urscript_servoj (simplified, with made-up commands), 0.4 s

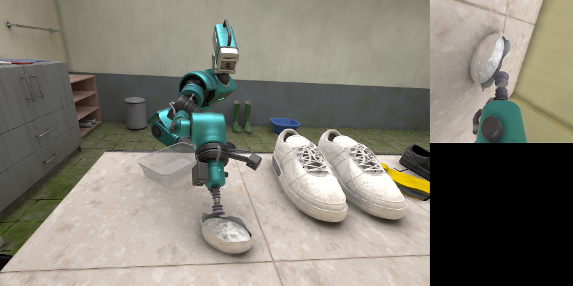R joints 118 63 -19 26 -146 48 -108, 584 -752 706, 52 -63 -57, 60 -20 77, 0. Torso joints 95. Camera 721 -1020 968, -45 80 -39, 86 51 6
servoj([2.0563, 1.0979, -0.3378, 0.4498, -2.5412, 0.8411, -1.8897])
rq_move(255)
set_torso([0.095])

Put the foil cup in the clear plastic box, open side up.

servoj([2.0380, 1.0888, -0.3344, 0.4353, -2.5328, 0.8168, -1.8888])
